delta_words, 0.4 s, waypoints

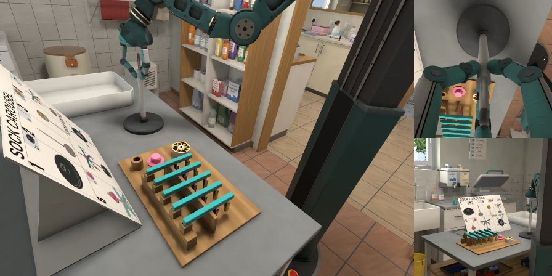R -204 253 732, 0 100 0, 97 0 26, 12, tips 0 -13 152, 13 7 152, -13 8 153. Base. Camera 449, 5 56 83, 100 -9 0

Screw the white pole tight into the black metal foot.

R right 1 near 1 cw 12 open 3t500499500i502501500m499501500 B501500501
